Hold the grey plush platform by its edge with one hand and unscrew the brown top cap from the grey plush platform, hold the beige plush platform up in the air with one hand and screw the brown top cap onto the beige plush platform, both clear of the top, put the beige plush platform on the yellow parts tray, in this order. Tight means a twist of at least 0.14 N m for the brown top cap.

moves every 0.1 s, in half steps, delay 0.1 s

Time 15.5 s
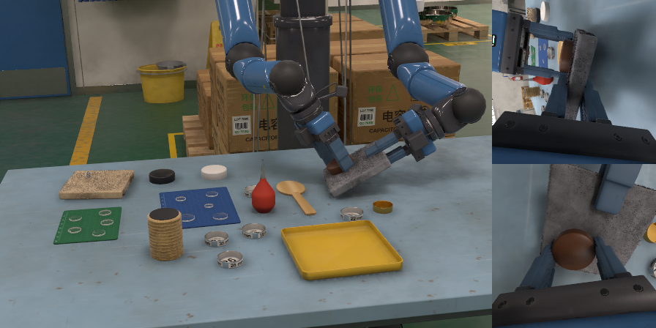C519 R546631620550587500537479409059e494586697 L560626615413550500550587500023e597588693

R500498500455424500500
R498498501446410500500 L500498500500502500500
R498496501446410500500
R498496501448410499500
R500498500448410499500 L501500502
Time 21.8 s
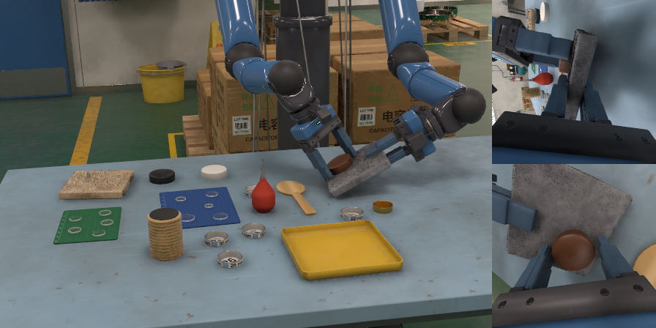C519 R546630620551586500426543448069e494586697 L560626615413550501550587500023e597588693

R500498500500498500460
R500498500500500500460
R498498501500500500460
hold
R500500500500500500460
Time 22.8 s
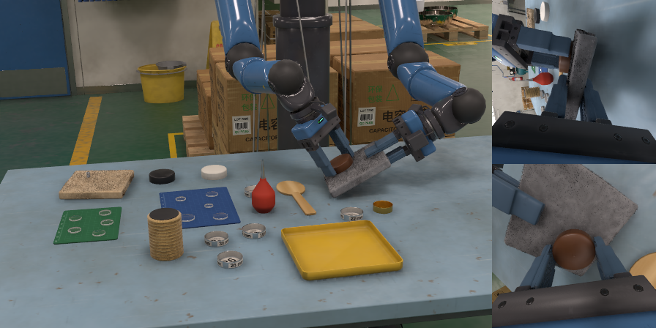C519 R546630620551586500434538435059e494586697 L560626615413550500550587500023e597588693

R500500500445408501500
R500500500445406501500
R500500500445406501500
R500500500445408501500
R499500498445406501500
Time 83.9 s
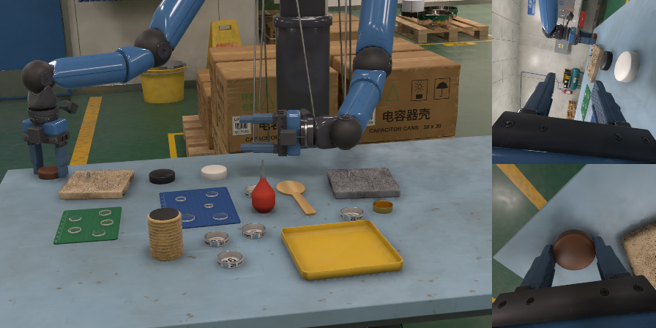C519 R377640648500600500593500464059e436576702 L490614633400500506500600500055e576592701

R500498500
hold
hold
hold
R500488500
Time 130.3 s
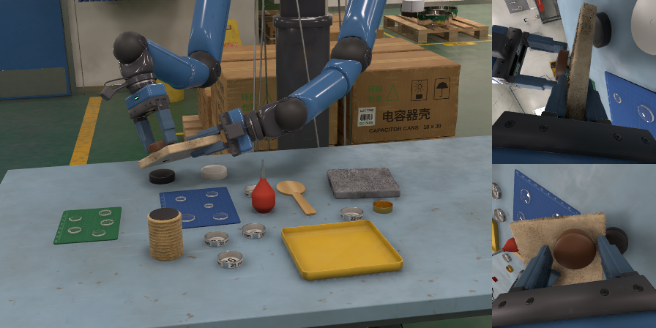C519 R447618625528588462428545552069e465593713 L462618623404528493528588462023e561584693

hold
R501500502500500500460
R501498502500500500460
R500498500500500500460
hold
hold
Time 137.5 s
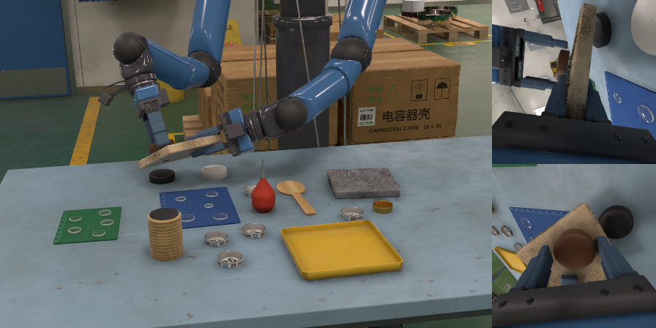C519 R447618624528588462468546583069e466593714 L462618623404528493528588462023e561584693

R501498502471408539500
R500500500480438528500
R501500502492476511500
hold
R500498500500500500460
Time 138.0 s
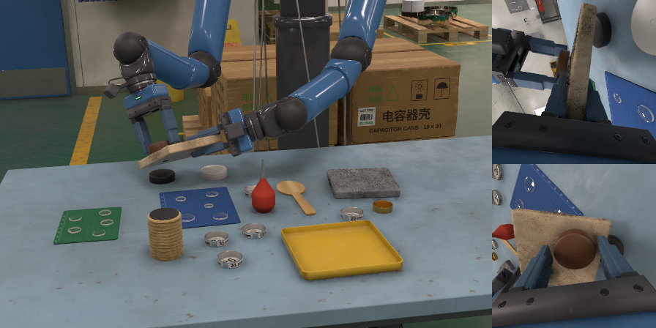C519 R447618624528588462421544542069e466593714 L462618623404528493528588462023e561584693

R500498500500502500460
R501500502500502500460
R501500502
hold
R500498500500500500490
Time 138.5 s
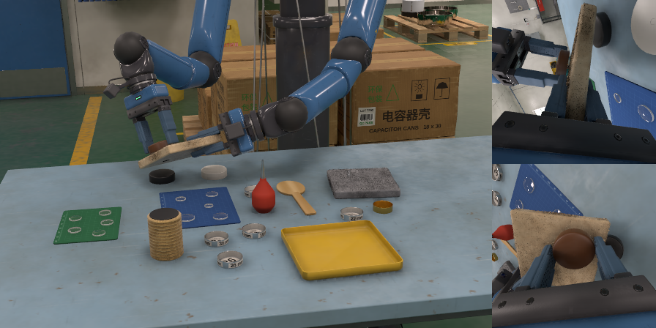C519 R447618625528588462421543543060e466593714 L462618623404528493528588462023e561584693

R500498500501502497490
R500498500511532486490
R500498500522572469500
R502498499529592461500
R503498501529594459500
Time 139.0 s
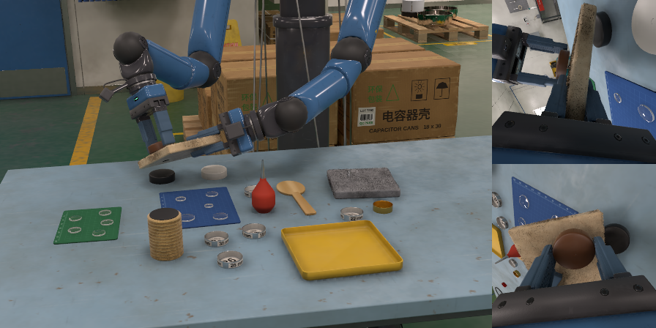C519 R447618624528588462450547573059e466593714 L462618623404528493528588462023e561584693

R501498502529596459500
R500498500529596459500
R500498500529596459500
R502498499530596458500
R502500499529596459500
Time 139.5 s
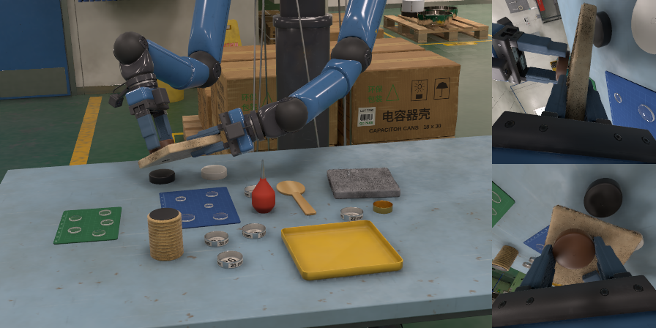C519 R447618625528588462545523586059e466593714 L462618623404527493528588462023e561584693

R502500499529596459500
R500498500529596459500
R500498500529598459500
R500498500529596461500
R500500500529596461500
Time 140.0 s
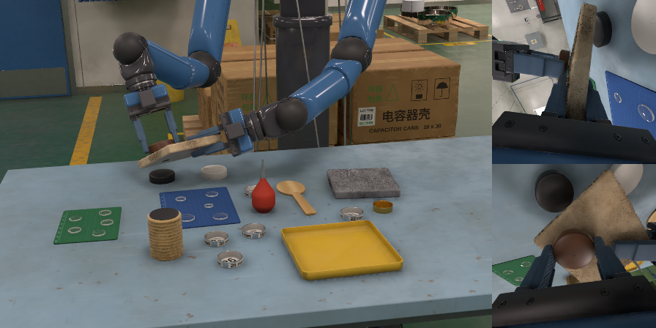C519 R447618625528588462596475514059e466593714 L463618623404527493528588462023e561584693

R500500500529596459500
R500500500529596459500
R500498500531596460500
R500498500531596460500
R500500500531596460500
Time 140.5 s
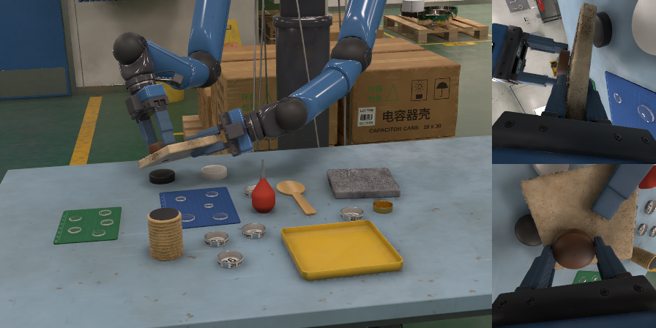C519 R447618624528588462559453435059e466593714 L462618623404527493528588463023e561584693

R500500500531596460500
R500498500529596461500
R500498500529596459500
R502500499530596458500
R500498500530596458500
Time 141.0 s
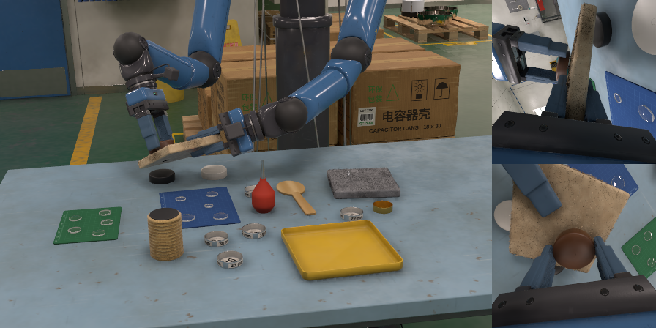C519 R447618624528588462464473411059e466593714 L462618623404527493528588462023e561584693

R500498500530596458500
R500500500530596458500
R500498500530596458500
R501498502529592461500
R503498501519562475500
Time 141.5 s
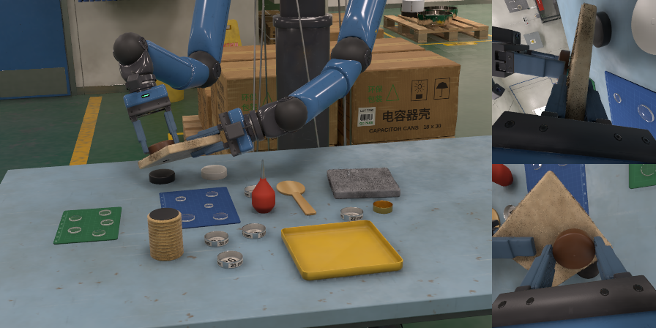C519 R447619624528588462405520476059e466593713 L462618623404528492529588462023e561584693

R502498499506524490500
R500498500501506497500
hold
hold
R500498500500500500510
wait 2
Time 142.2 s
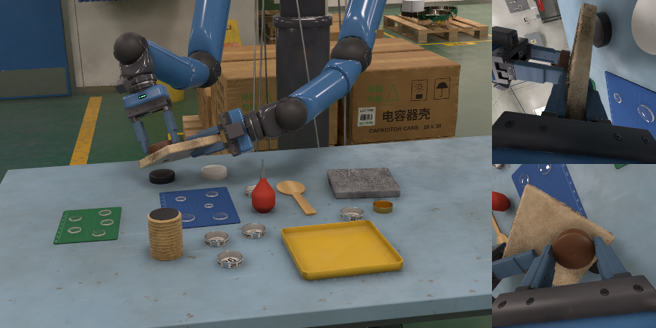C519 R447618624528588462406532506059e466593713 L462618623404527493528588462023e561584693

hold
R501500502498496501500
R501500502489466514500
R501500502478428531500
R501500502471410539500
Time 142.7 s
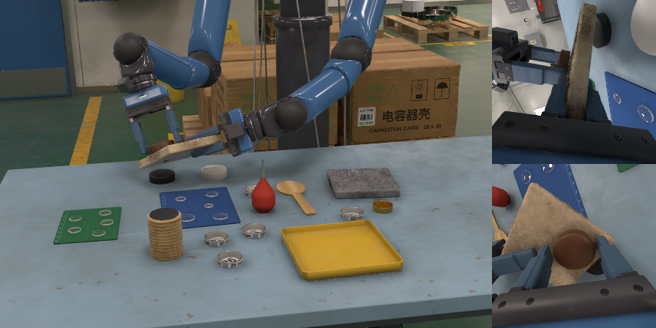C519 R447618624528588462404528494069e466593713 L462618623404528493528588462023e561584693

R500498500469404540500
R500498500470404542500
R500498500470404542500
R501500502470404542500
R501500502469404540500
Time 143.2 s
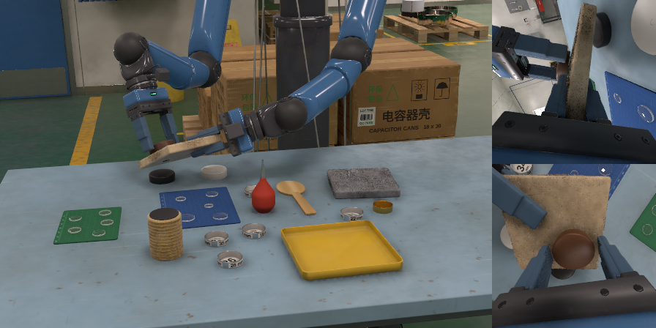C519 R447618624528588462445482418069e466593714 L462618623404528493528588462023e561584693

R501498502471404541500
R500498500470404542500
R502498499469404540500
R501500502470404542500
R500500500470406542500
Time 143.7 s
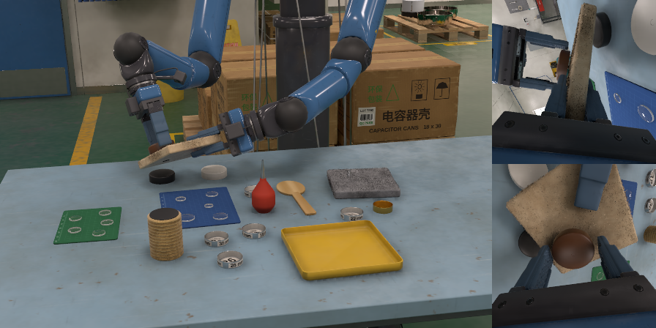C519 R447618624528588462541453422069e466593714 L462618623404528493528588462023e561584693

R500498500471406541500
R500498500470404542500
R501500502470404542500
R501500502470404542500
R500498500470404542500
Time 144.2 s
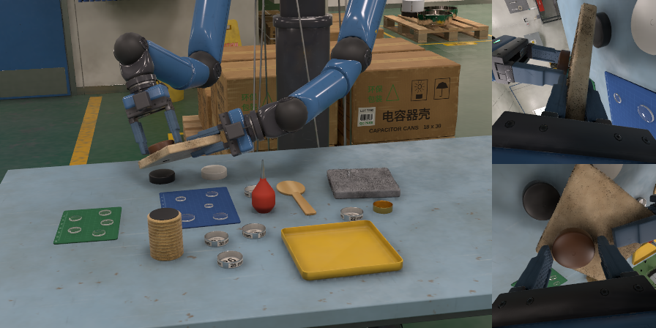C519 R447619624528588462596471503069e466593714 L462618623404528493528588462023e561584693

R500498500470404542500
R501498502471404541500
R501498502471404541500
R500500500470404542500
R500500500469404540500
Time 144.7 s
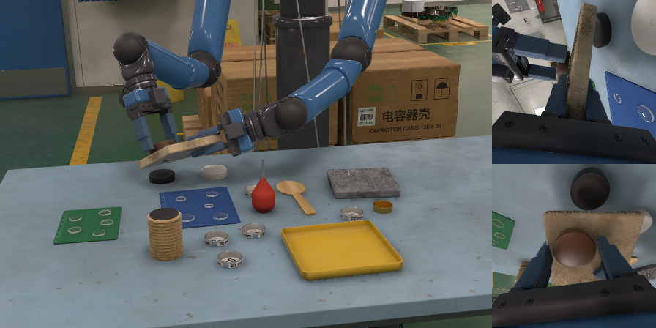C519 R447618624528588462555518582069e466593713 L462618623404528493528588462023e561584693

R501500502469404540500
R501498502470406542500
R501498502470406542500
R500498500470404542500
R500500500471406539500
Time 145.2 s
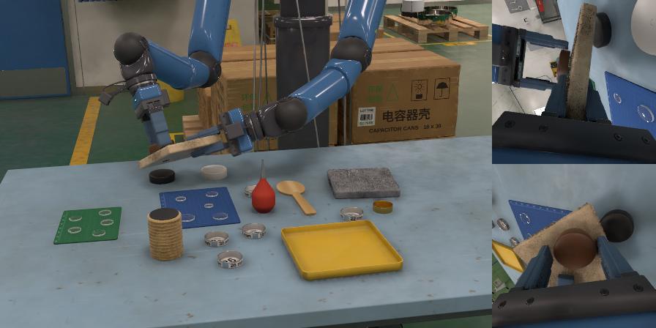C519 R447618624528588462459547579069e466593714 L462618623404528493528588462023e561584693

R500500500479438526500
R501498502492476511500
R501498502
R500498500500500500460
R500498500500500500460
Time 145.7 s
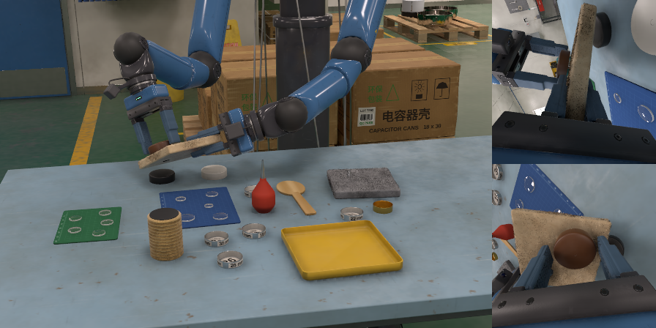C519 R447618624528588462421544543069e466593714 L462618623404528493528588462023e561584693

R501500502500500500460
R501500502500502500460
R501498502500502500490
R500498500500500500490
R502500499501502497490
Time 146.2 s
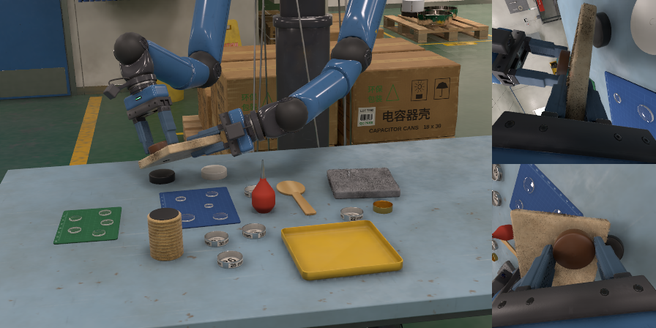C519 R447618624528588462421543543059e466593714 L463618623404528493528588462023e561584693

R502500499511532486500
R501498502522572469500
R501498502528592461500
R502498499529596459500
R502498499530596458500
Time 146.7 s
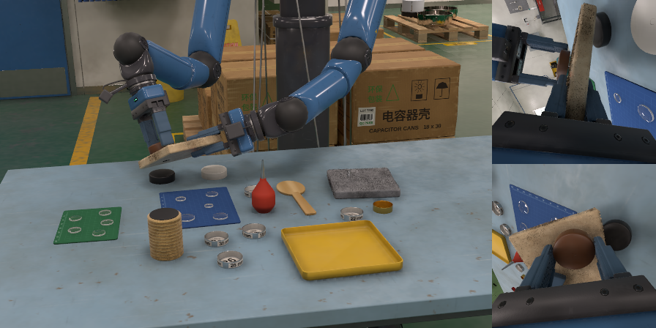C519 R447618624528588462458547578059e466593714 L463618623404528493528588462023e561584693

R502500499530596458500
R502500499529594459500
R502498499529596459500
R500498500529596459500
R500500500529596459500
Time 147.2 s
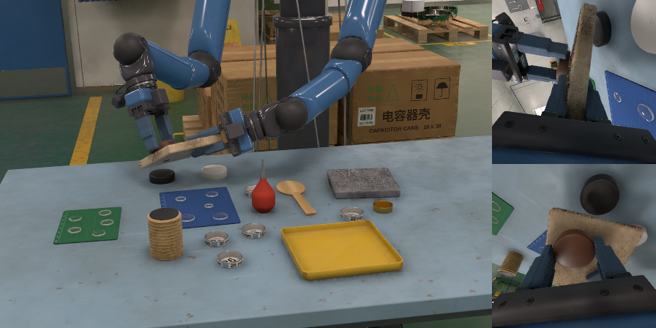C519 R447619624528588462554518582059e466593713 L463618623404527492528588462023e561584693

R502500499529596459500
R502498499529596461500
R500498500529596461500
R500500500529598459500
R499500498529598459500
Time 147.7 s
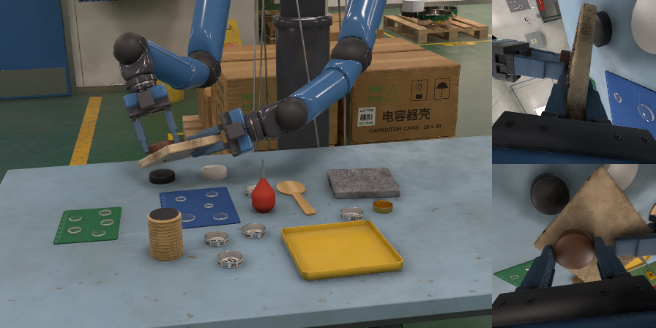C519 R447618624528588462596471505059e466593713 L463618623404527492528588462023e561584693

R499500498529596461500
R499498498531596460500
R500500500531596460500
R500500500529596461500
R500500500529596461500
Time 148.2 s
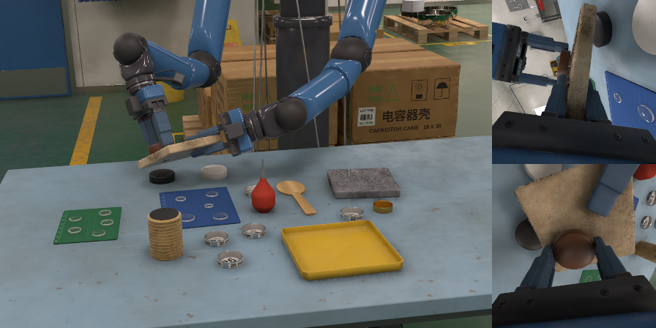C519 R447619624528588462542453422059e466593713 L462618623404528492528588463023e561584693

R500498500530596458500
R500498500530596458500
R500500500531596460500
R500500500529596461500
R500500500529596459500
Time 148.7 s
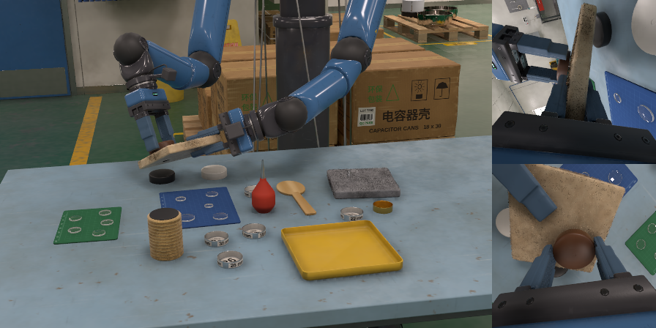C519 R447619624528588462455477414059e466593713 L462618623404528493528588462023e561584693

R500500500529596459500
R500498500530596458500
R500498500529594461500
R502500499521564474500
R503500501506524490500
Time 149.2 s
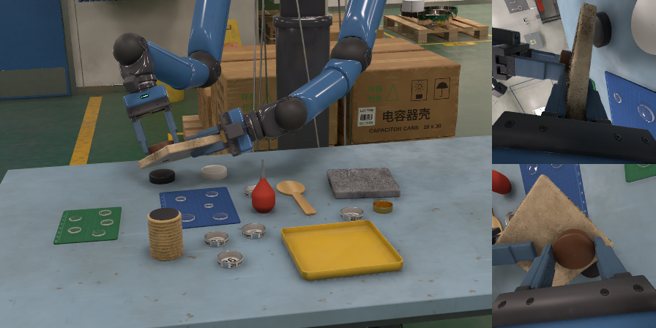C519 R447619624528588462404528494059e466593713 L462618623404528493528588462023e561584693

hold
R500500500500500500500
hold
R500498500500500500510
hold
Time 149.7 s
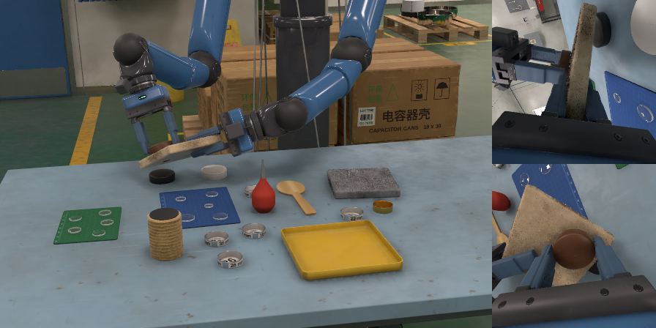C519 R447619624528588462406533506059e466593713 L463618623404528493528588462023e561584693

hold
hold
R501500502498498501500
R501500502489468514500
R500500500478428531500
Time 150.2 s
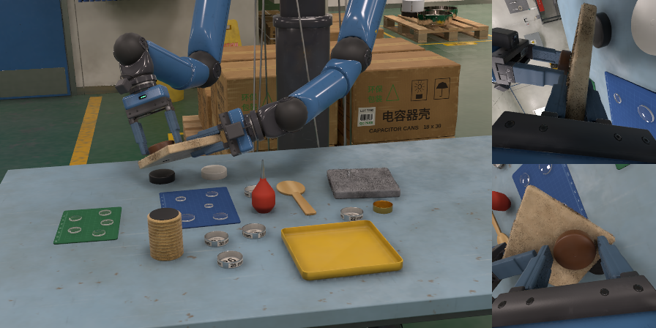C519 R447619624528588462406532505069e466593713 L462618623404528493528588462023e561584693

R500498500471408539500
R501498502470404542500
R501498502470404542500
R500498500469404540500
R500500500469404540500
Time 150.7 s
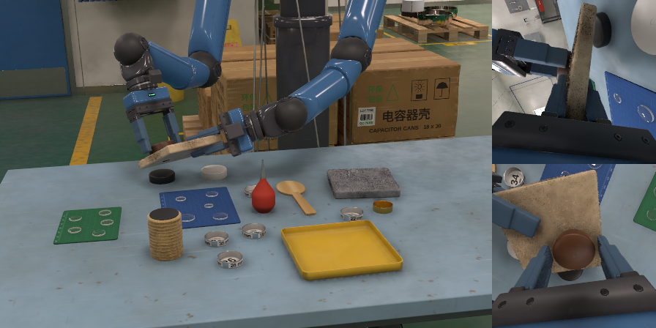C519 R447619624528588462430491429069e466593714 L462618623404528493528588462023e561584693

R500500500470404542500
R501500502470406542500
R501498502470404542500
R501498502471404541500
R500498500471404541500
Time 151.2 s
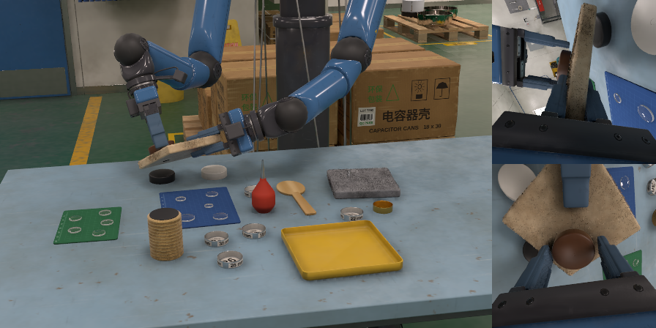C519 R447619624528588462522455413069e466593714 L462618623404528493528588462023e561584693

R500500500470404542500
R500500500469404540500
R501498502469404540500
R501498502470406542500
R501500502470406542500
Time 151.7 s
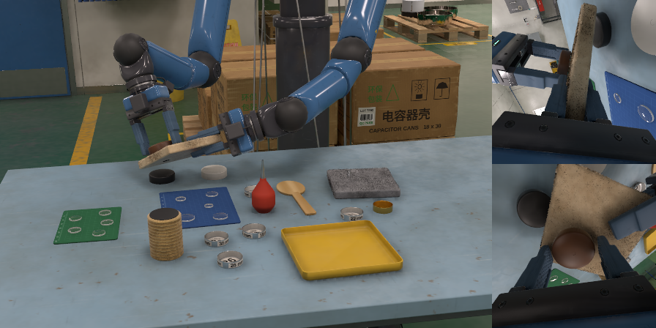C519 R447619624528588462592464485069e466593714 L462618623404528493528588462023e561584693

R500498500470404542500
R500498500470404542500
R500498500471404541500
R500500500471404541500
R500500500470404542500
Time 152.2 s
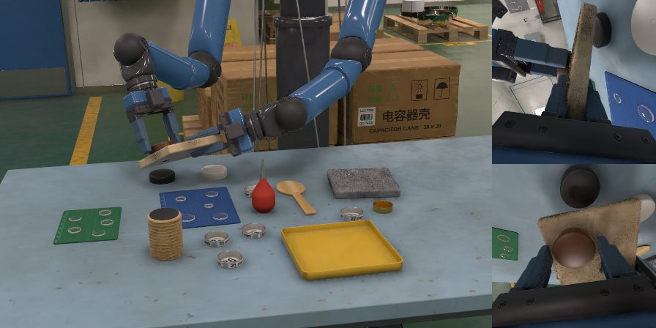C519 R447619624528588462570508571069e466593713 L462618623404528493528588462023e561584693

R501500502470404542500
R501498502470404542500
R501498502469404540500
R501498502469404540500
R500500500470406542500
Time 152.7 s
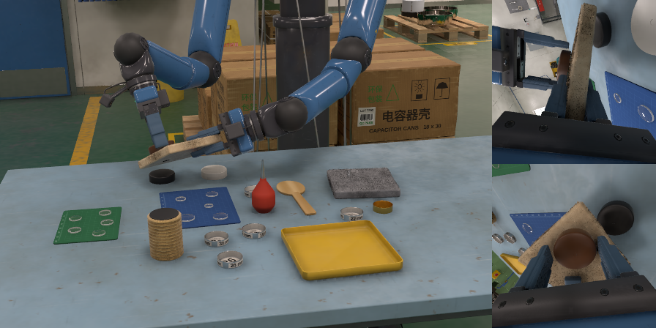C519 R447619624528588462478544587069e466593713 L462618623404528493528588462023e561584693

R500500500471408541500
R501498502480438528500
R500498500492476511500
hold
R500498500500500500460
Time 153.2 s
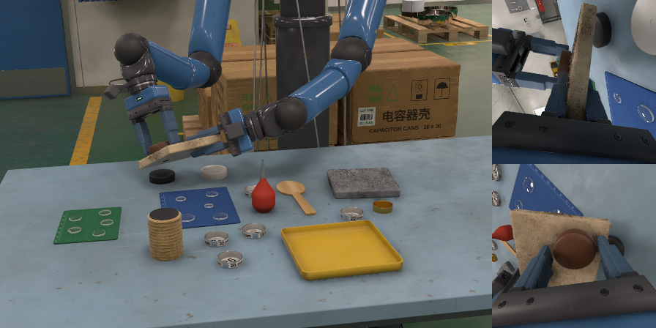C519 R447619624527588462421543543069e466593714 L462618623404528493528588462023e561584693

R501498502499500498460
R501498502499500498460
hold
R500500500500502500460
R500500500500500500490
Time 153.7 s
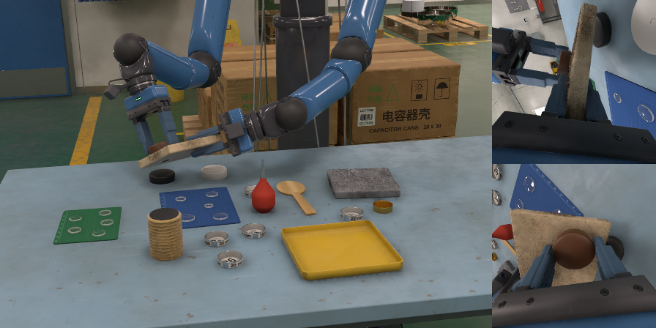C519 R447619624528588462421544543059e466593714 L463618623404528493528588462023e561584693

R500498500502502499490
R500498500511534486490
R503500501523572470500
R503500501529590461500
R502498499529596459500
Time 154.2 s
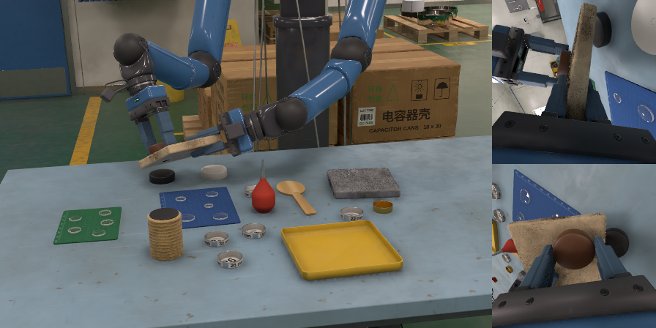C519 R447619624528588462441547566059e466593714 L463618623404528493528588462023e561584693

R500498500529596459500
R500500500530596458500
R502500499530596458500
R502498499529596459500
R502498499529596461500
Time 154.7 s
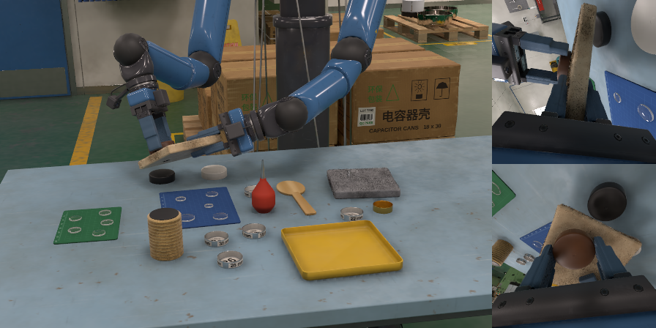C519 R447619624528588462537527589059e466593713 L463618623404528492528588462023e561584693

R502498499529596459500
R502498499529596459500
R500500500529596459500
R500500500529596459500
R500500500529596459500
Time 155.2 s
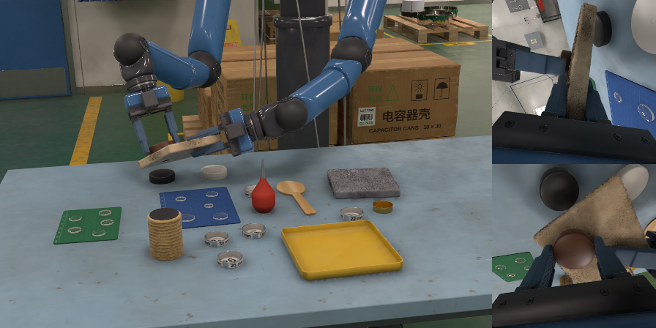C519 R447619624528588463595480524059e466593713 L463618623404527492528588462023e561584693

R500498500529596461500
R500498500529598461500
R502500499529598461500
R502500499529596461500
R500500500530596458500
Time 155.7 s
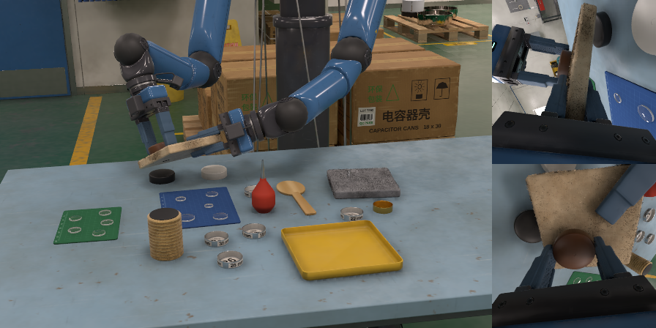C519 R447619624528588462559453434059e466593714 L462618623404527493528588463023e561584693

R500500500530596458500
R500498500529596459500
R500498500529596461500
R500500500530596458500
R500500500530596458500
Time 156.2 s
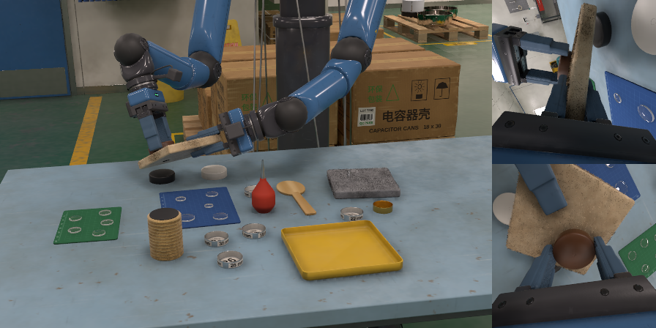C519 R447619624528588462464473411059e466593714 L462618623404528493528588462023e561584693

R500498500529596461500
R500498500529596461500
R502500499529596459500
R502500499529594461500
R500500500519564475500
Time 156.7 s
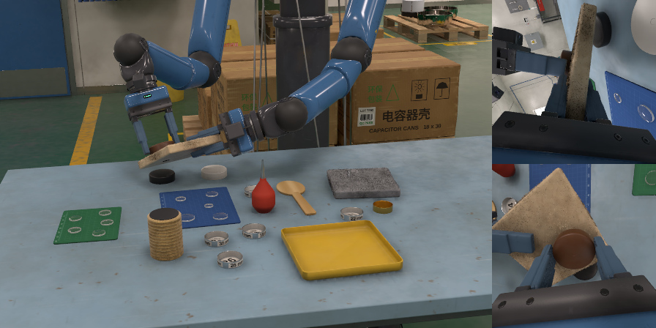C519 R447619624528588462405520476059e466593713 L462618623404528493528588462023e561584693

R500500500506526490500
hold
hold
R500500500499500503510
hold
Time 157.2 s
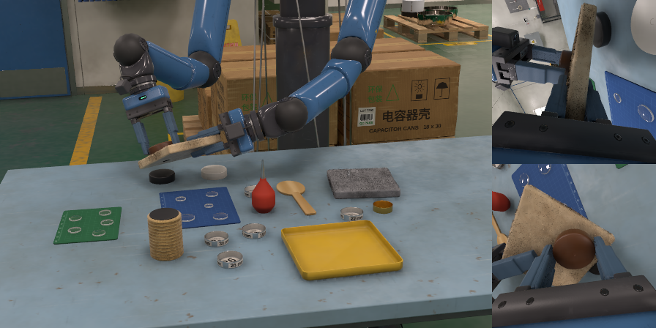C519 R447619624528588462406533506059e466593713 L462618623404527493528588462023e561584693

hold
hold
R501498502498498501500
R501498502489466514500
R500498500478428531500
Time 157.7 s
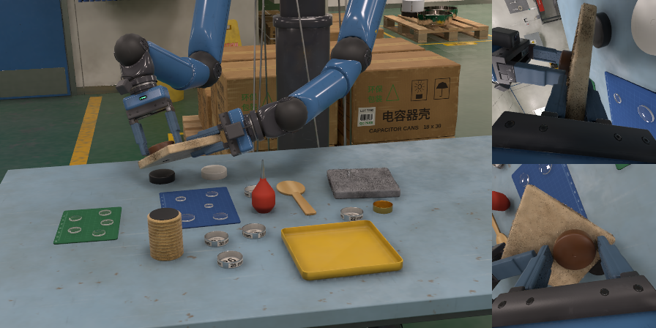C519 R447619624528588462405531501069e466593714 L462618623404528493528588462023e561584693

R500498500472410539500
R501498502470404542500
R501500502470404542500
R500500500470404542500
R500498500470404542500
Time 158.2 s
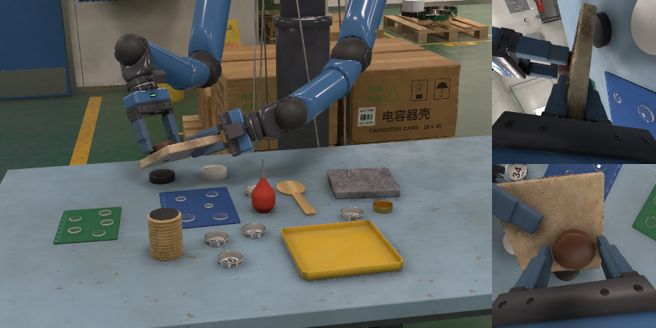C519 R447619624527588462437487423069e466593714 L462618623404528493528588462023e561584693

R501498502471404541500
R501498502471404541500
R500498500469404540500
R500498500469404540500
R501500502471404541500
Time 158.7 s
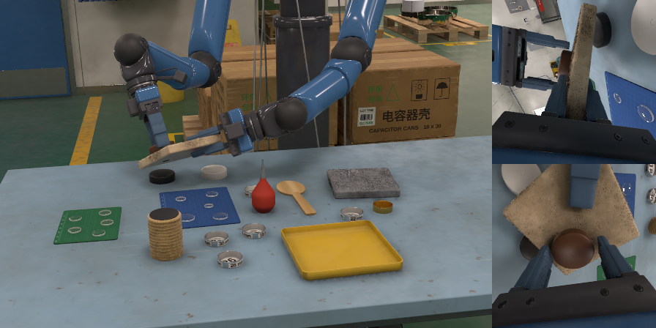C519 R447619624528588462522455413069e466593714 L462618623404528493528588462023e561584693

R501500502471404541500
R500498500470404542500
R500498500470404542500
R501498502470404542500
R501498502470404542500
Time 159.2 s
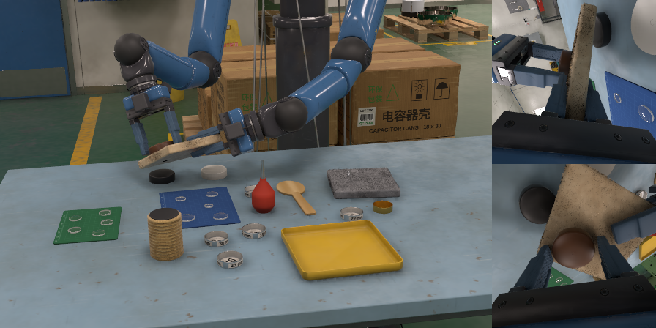C519 R447619624528588462592464484069e466593714 L462618623404528493528588462023e561584693

R500500500471404541500
R500500500471404541500
R500498500470404542500
R501498502470404542500
R501498502470404542500
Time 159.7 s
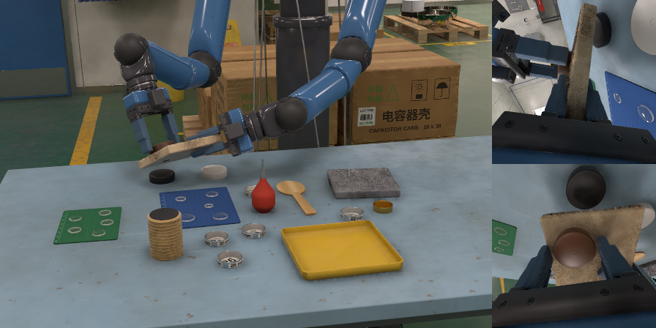C519 R447619624527588462563514577069e466593713 L462618623404528493528588462023e561584693

R501498502471404539500
R500498500471404539500
R500500500470404542500
R501500502470406542500
R501498502470404542500
